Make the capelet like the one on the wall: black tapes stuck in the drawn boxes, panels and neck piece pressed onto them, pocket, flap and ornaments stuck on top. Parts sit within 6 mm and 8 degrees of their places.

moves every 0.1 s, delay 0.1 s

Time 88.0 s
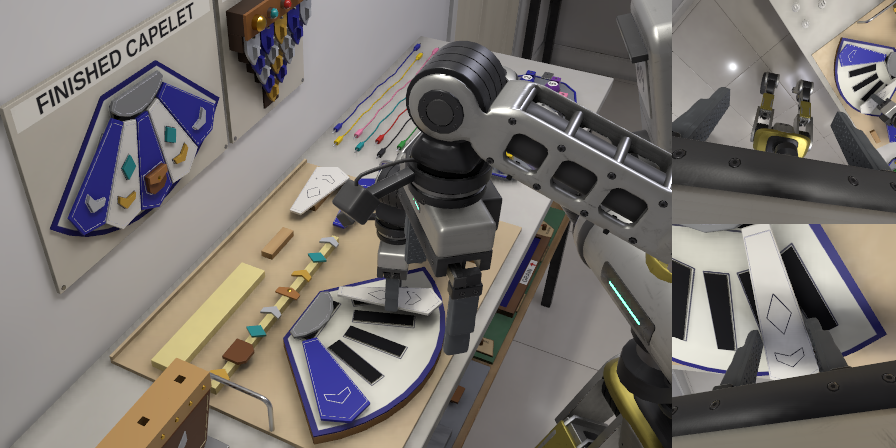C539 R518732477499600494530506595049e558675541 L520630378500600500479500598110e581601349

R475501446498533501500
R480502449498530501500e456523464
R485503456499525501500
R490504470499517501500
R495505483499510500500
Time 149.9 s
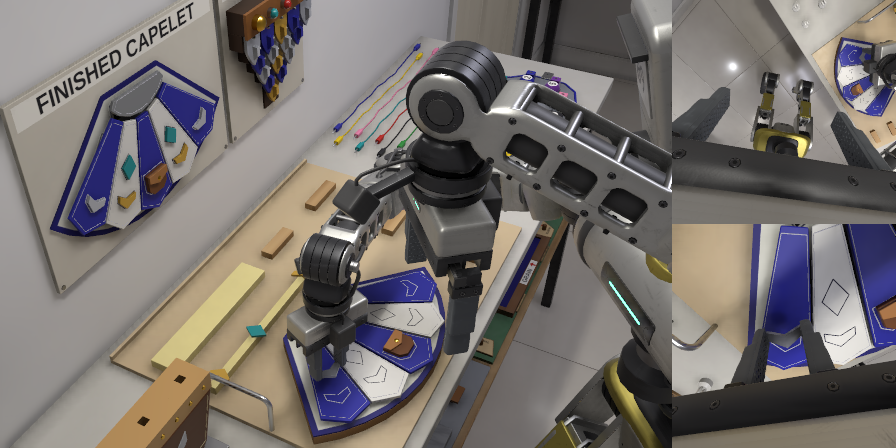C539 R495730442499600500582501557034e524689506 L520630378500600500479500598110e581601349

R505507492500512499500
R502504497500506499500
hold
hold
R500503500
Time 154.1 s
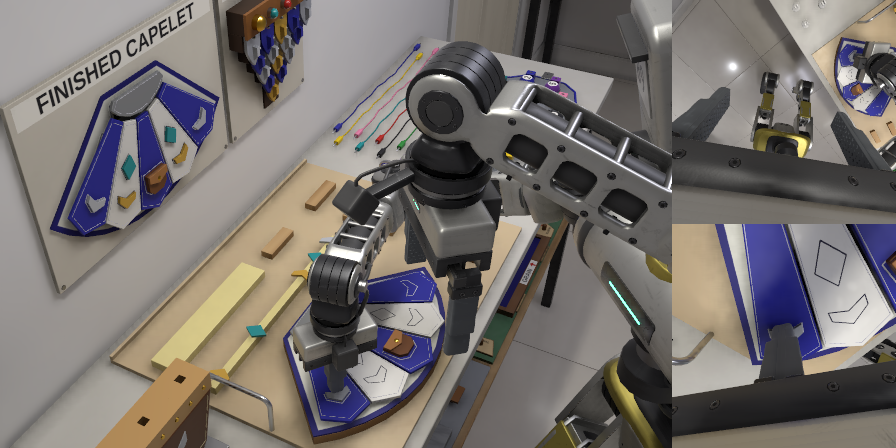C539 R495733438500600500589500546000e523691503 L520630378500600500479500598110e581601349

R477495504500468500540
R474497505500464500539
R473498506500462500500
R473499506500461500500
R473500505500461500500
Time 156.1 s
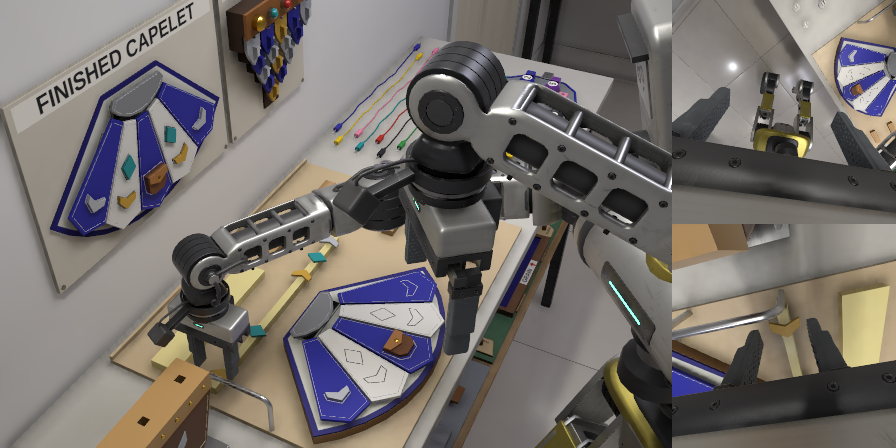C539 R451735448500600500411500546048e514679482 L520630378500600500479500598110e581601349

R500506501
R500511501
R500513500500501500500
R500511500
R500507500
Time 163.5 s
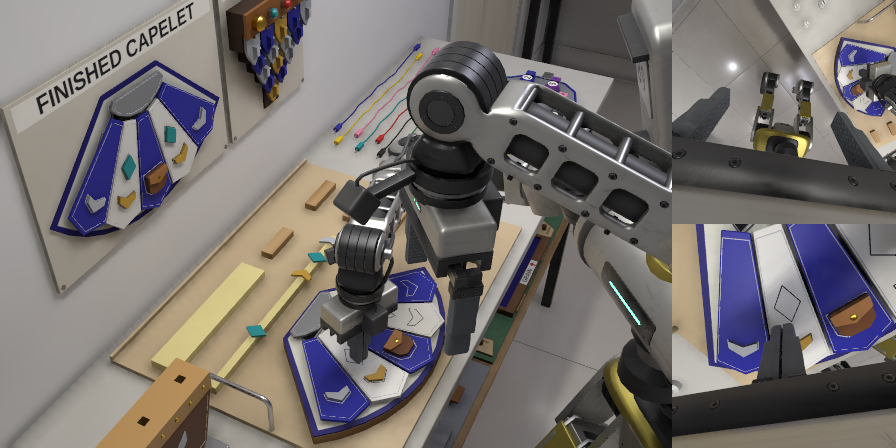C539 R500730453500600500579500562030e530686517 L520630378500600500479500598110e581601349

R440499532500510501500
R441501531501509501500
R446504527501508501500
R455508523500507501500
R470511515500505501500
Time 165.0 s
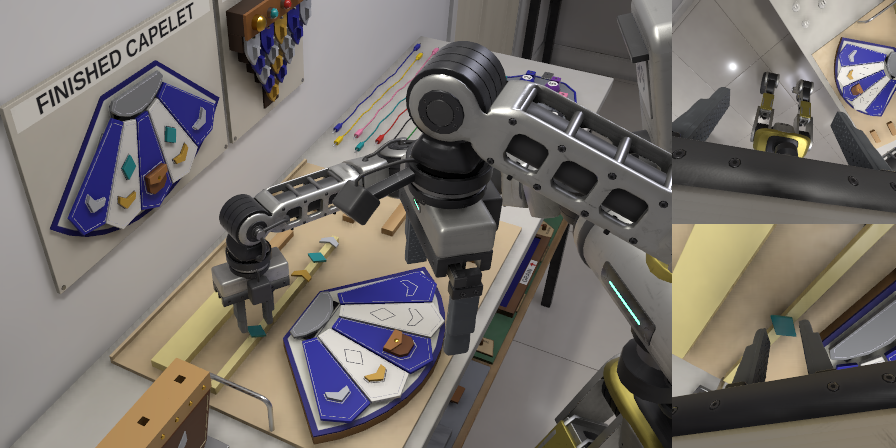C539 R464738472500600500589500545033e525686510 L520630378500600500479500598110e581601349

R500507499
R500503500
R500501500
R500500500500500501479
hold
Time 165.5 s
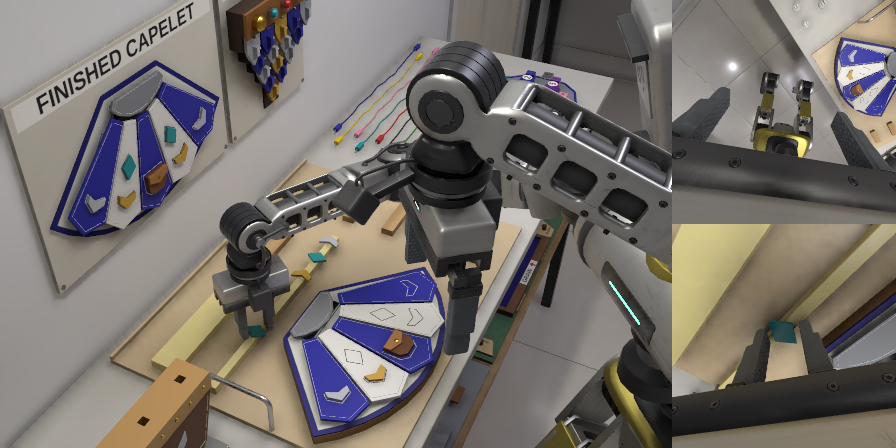C539 R464740472500600500589500546033e526687510 L520630378500600500479500598110e581601349

R499500500500500500500
hold
R500500500
hold
hold
R500494500
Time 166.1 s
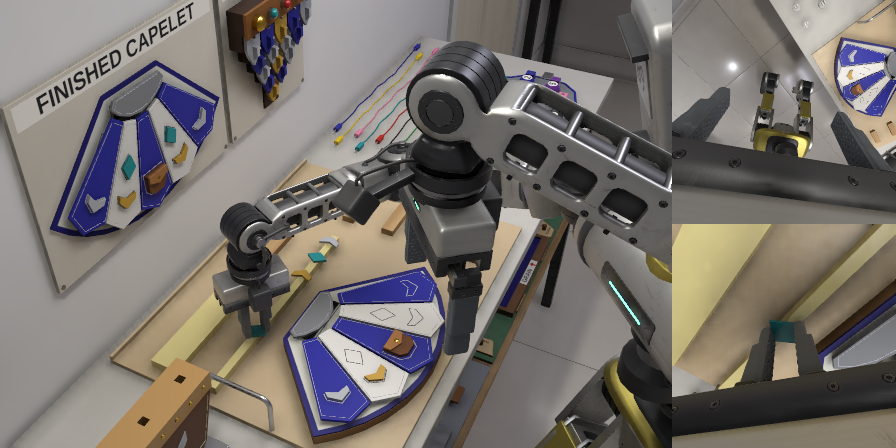C539 R464740472500600500589500546021e526687510 L520630378500600500479500598110e581601349

R502487499500501500500
R512478495500503500500
R524475490500506500500
R537481485500509500500
R548490481500512499500
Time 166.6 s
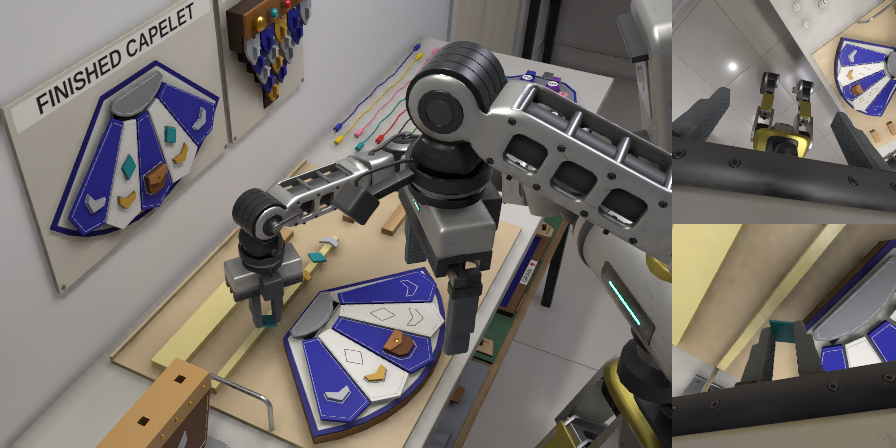C539 R474730468499600500593501538021e528685515 L520630378500600500479500598110e581601349

R553497479500514499500
R552500478500514499500
R547503480499512499500
R541506483499510499500e505503505
R528508489500507499500
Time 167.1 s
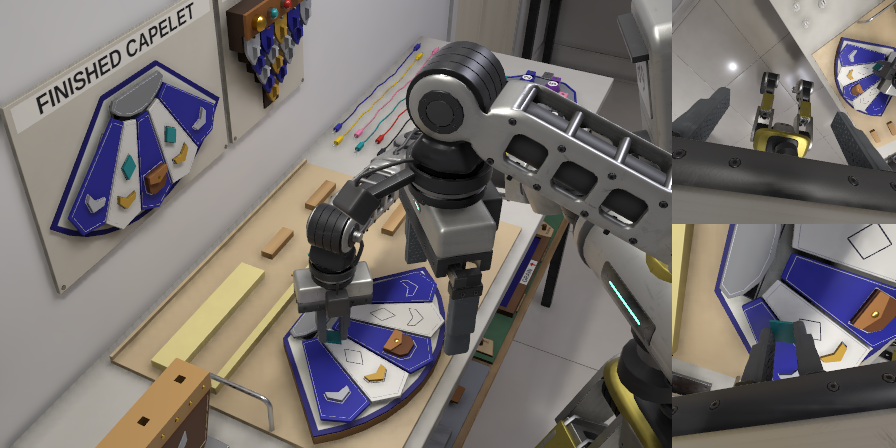C539 R500730457499600500599501515021e533687520 L520630378500600500479500598110e581601349

R515508494500504499500
R506506497
hold
hold
hold
R500503500
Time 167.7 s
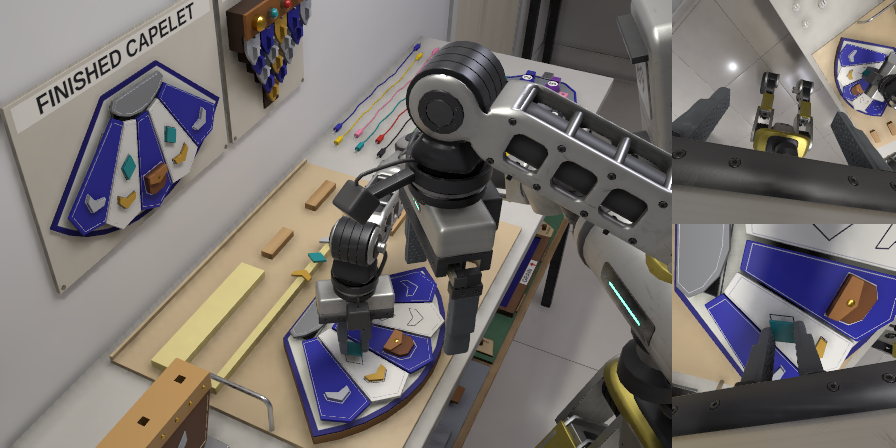C539 R504733456500600500599500512021e534688521 L520630378500600500479500598110e581602349

R500507499500500501500
R500508499
R500506500
R500504500
R500502500500500500510
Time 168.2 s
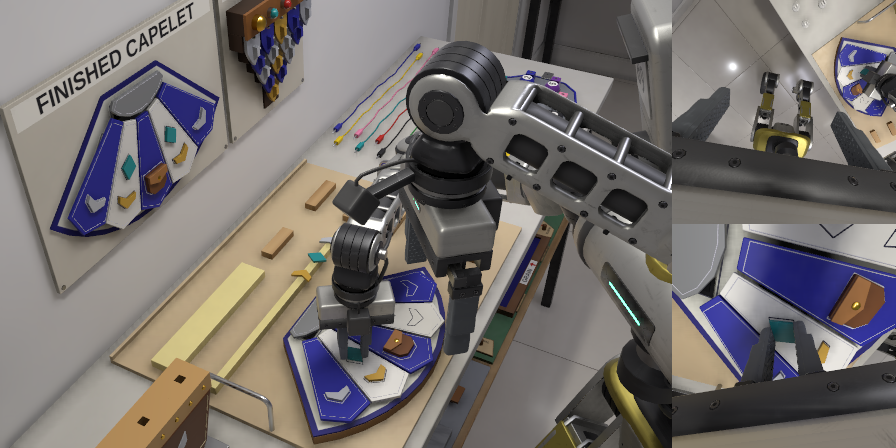C539 R504736455499600500599501512021e534689521 L520630378500600500479500598110e581602349

hold
hold
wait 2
R500498501
R500495501500500499500
hold
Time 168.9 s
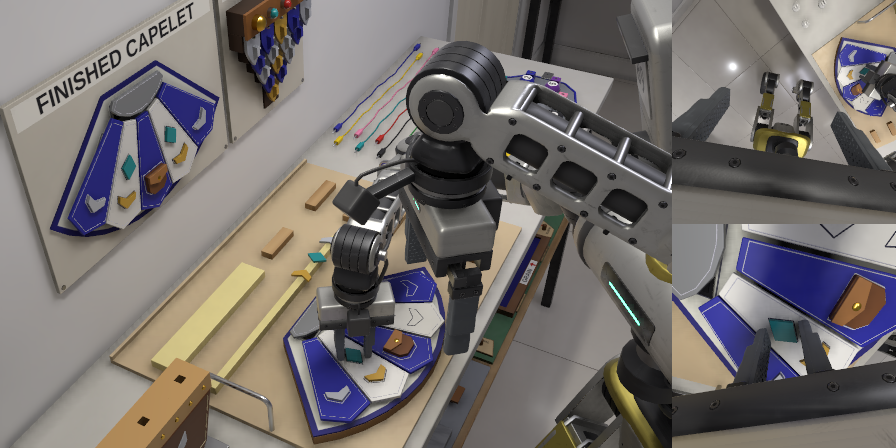C539 R504735455499600500599501512031e534689521 L520630378500600500479500598110e581602349

hold
R500500500
R500500500500500500468
hold
hold
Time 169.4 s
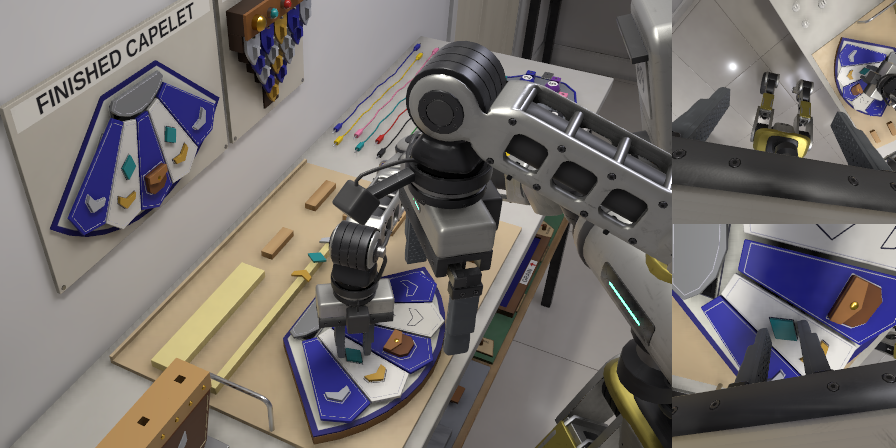C539 R504735456500600500599500512000e534689521 L520630378500600500479500598110e581602349

hold
R500501500
R500503500
R500504500
R500504500
R500501500
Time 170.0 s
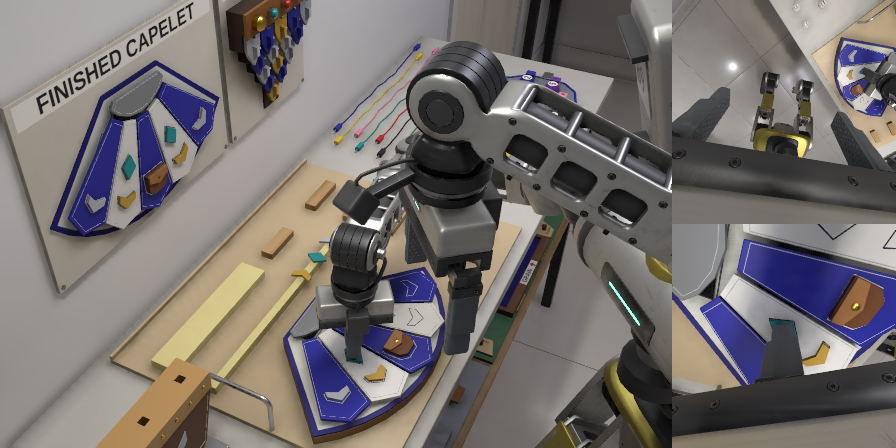C539 R504736456500600500599500512000e534689521 L520630378500600500479500598110e581602349

R500498500
R500496500
R499497501
R499500501
R499502501
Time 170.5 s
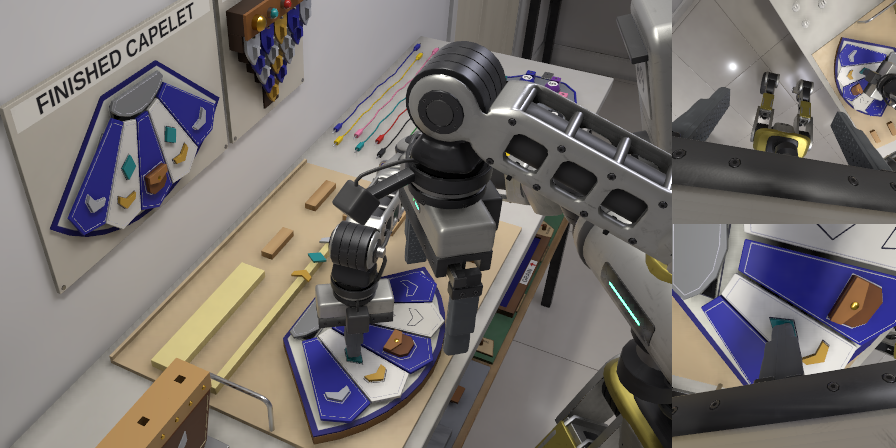C539 R504735456500600500599500512000e534689521 L520630378500600500479500598110e581602349

R500504500
R500504500
R500503500
hold
hold
R500496501500499500500
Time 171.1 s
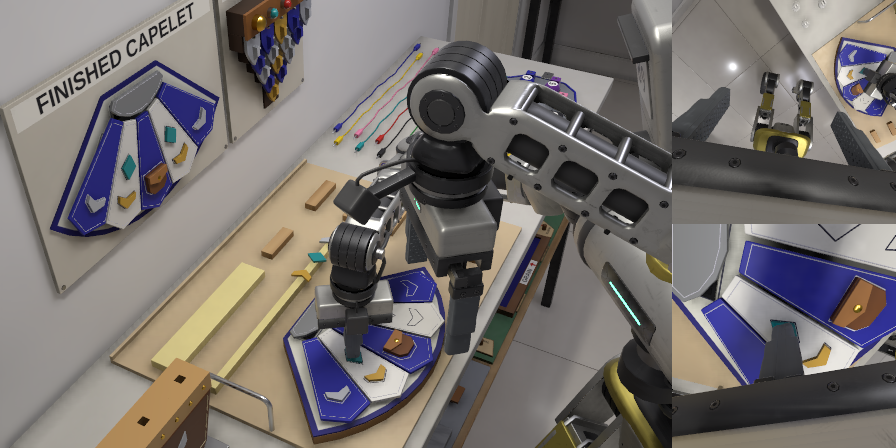C539 R503736456500600500599500512000e534689521 L520630378500600500479500598110e581601349

R498490503500495500500
R495486510500484500500
R491488519500473500540
R489492525500465500540
R487496527500460500540
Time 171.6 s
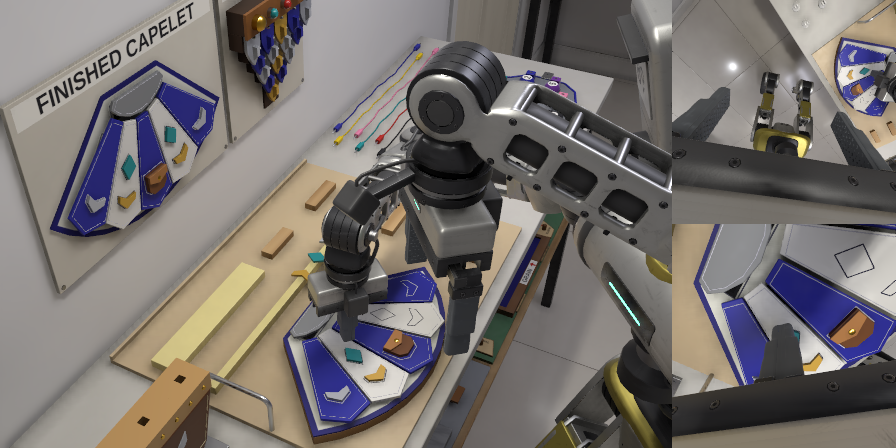C539 R500730463500600500588500547027e537685525 L520630378500600500479500598110e581602349

R487498528500457500520
R487499528500457500500
R487499529500457501500
R487500529500457501500
R487500528500457500500
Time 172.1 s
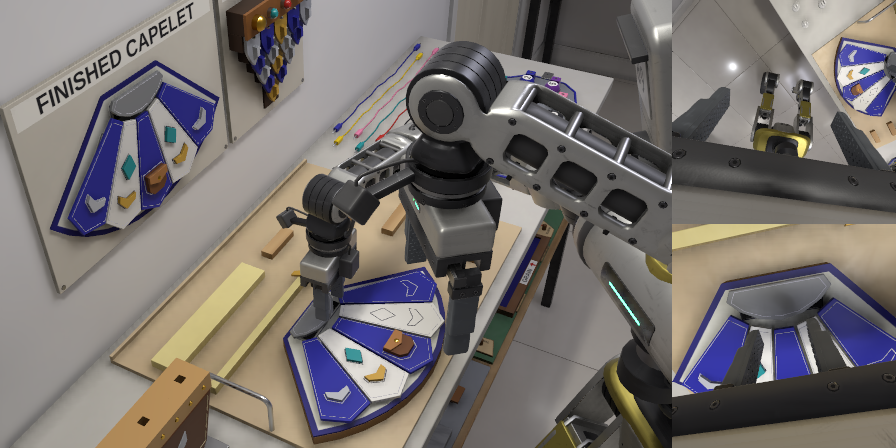C539 R494730478500600500535500594047e542682530 L520630378500600500479500598110e581602349

R487500528500457500500
R486500528500456500500
R486500529501456501500
R487501528500457501500
R487503528500458500500
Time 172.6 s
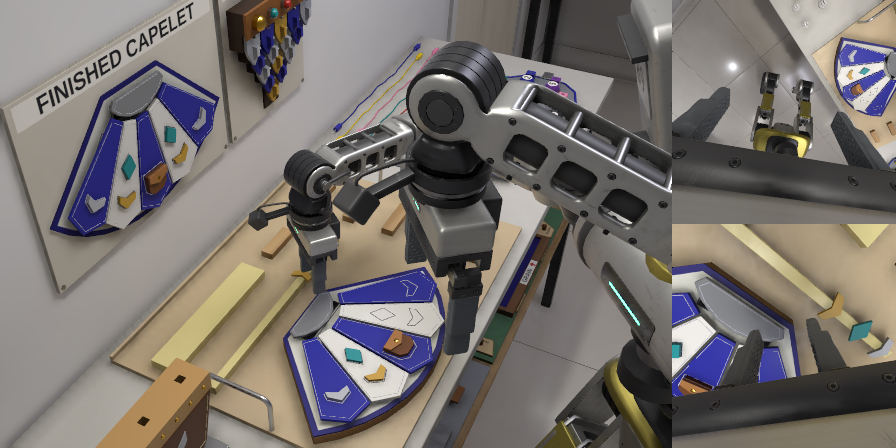C539 R486730495500600500448500586047e546679534 L520630378500600500479500598110e581602349

R488506525500461500500e502495502
R490508521500467500500
R493509515500477501500
R497510509501487500500
R499507504501494500500
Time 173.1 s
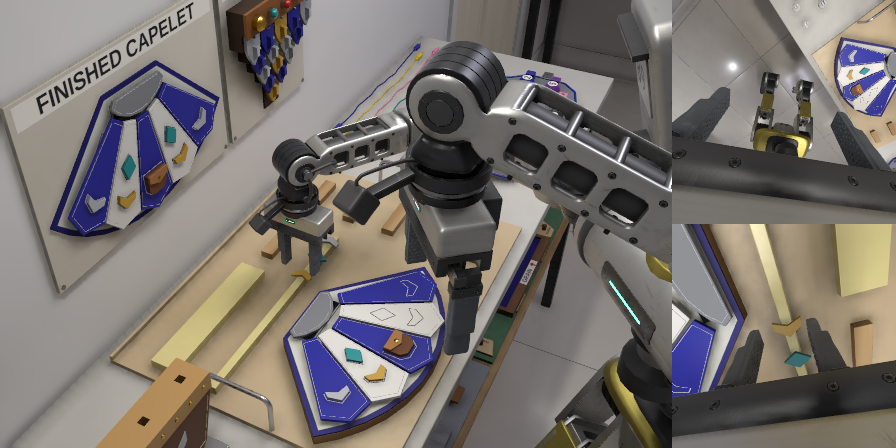C539 R481734505500600500412500548047e547678535 L520630378500600500479500598110e581601349

hold
hold
hold
R500505500
R500510500
R500512500
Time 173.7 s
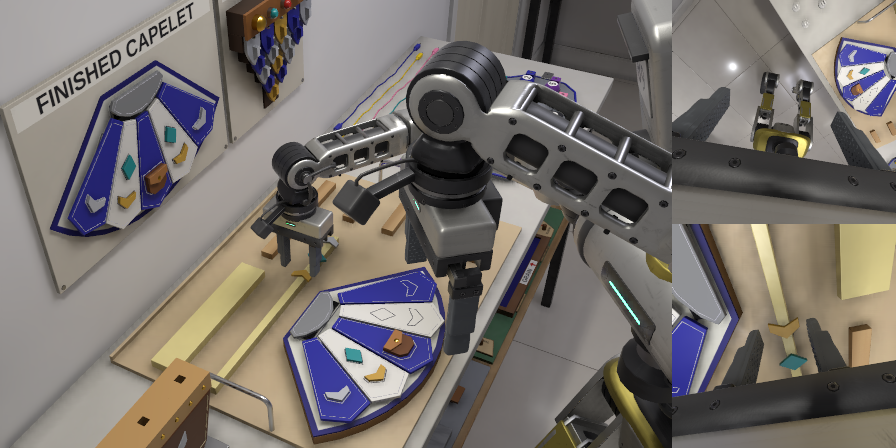C539 R481736505500600500412500547047e547679535 L520630378500600500479500598110e581601349

R501510500500501500500
R501507500
R500504500
hold
R500500500500500500478
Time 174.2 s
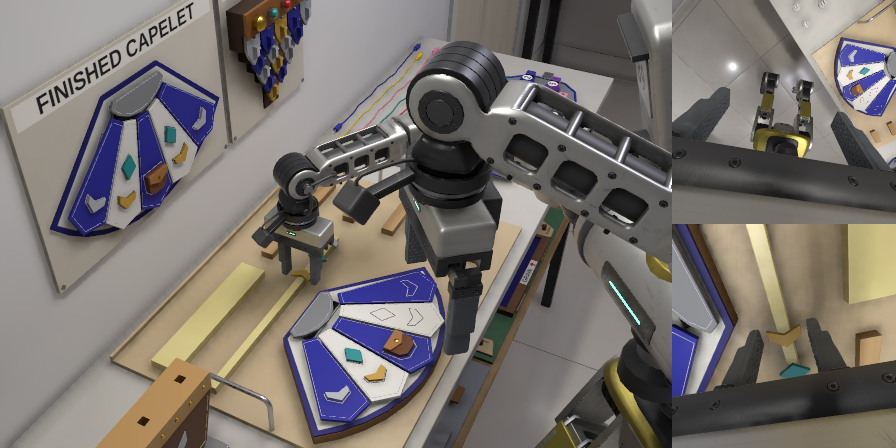C539 R481740505500600500412500548047e547680534 L520630378500600500479500598110e581601349

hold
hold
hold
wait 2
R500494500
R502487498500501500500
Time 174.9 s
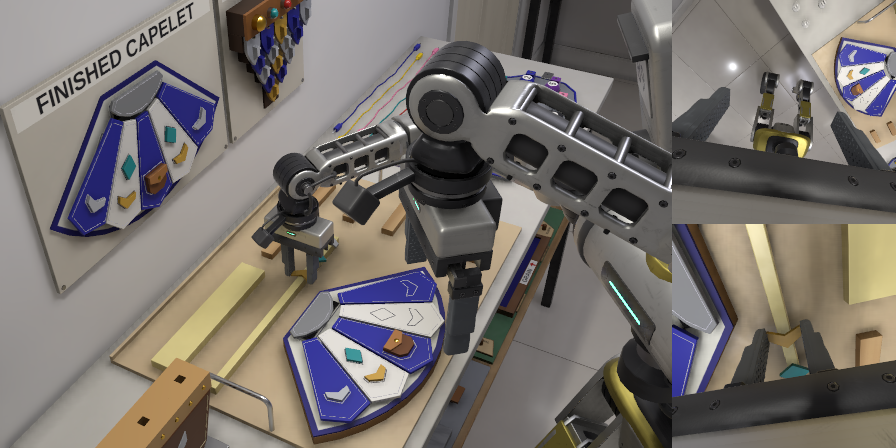C539 R481740505500600500412500548034e547680535 L520630378500600500479500598110e581601349

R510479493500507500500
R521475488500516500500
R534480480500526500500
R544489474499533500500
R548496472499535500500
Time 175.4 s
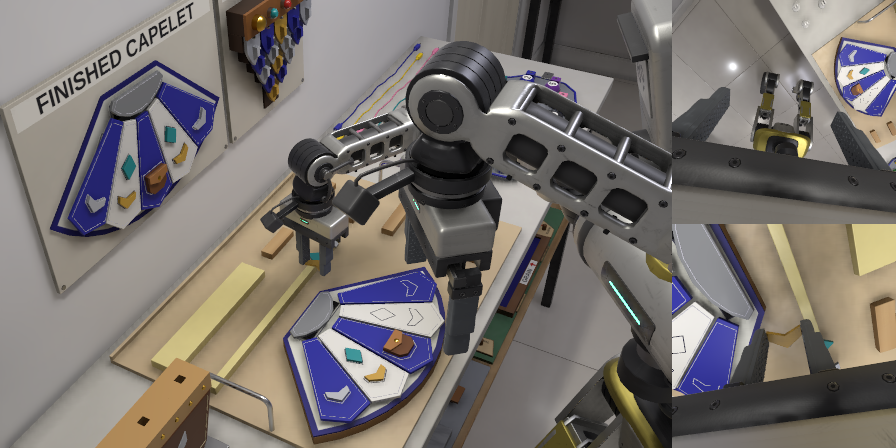C539 R493730498499600500430499571035e554675539 L520630378500600500479500598110e581601349

R548499471499536499500
R548501470500537499500
R548502471500536499500
R544503474500533500500
R537506478499528500500
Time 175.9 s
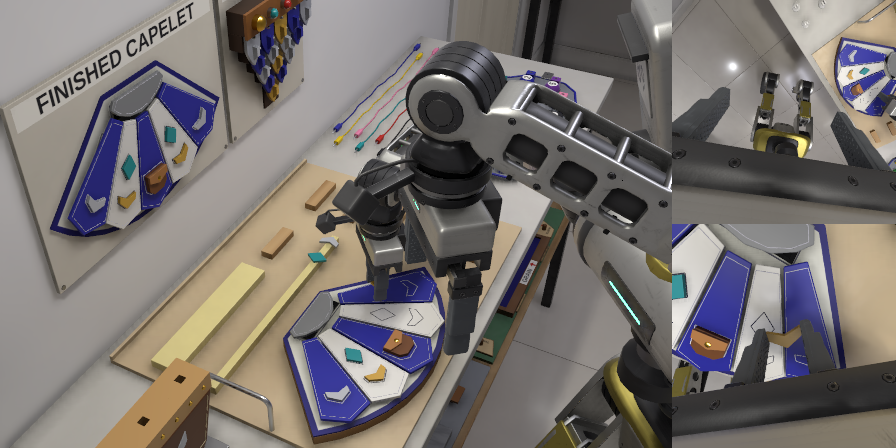C539 R519729482499600501490499599034e560673542 L520630378500600500479500598110e581601349

R525508485499519499500
R513508492499511499500
R505505496
R501502499500501500500
hold
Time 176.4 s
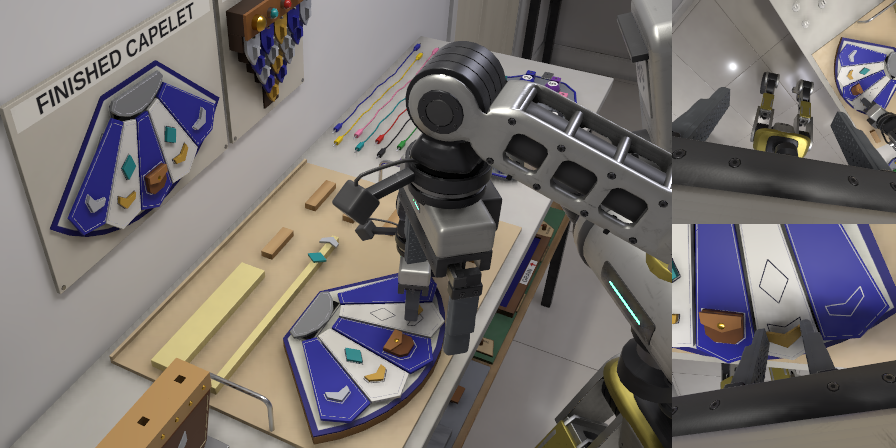C539 R528732477499600500515500599034e559674542 L520630378500600500479500598110e581601349

hold
R500504500
R499508501
R499508501
R500506500
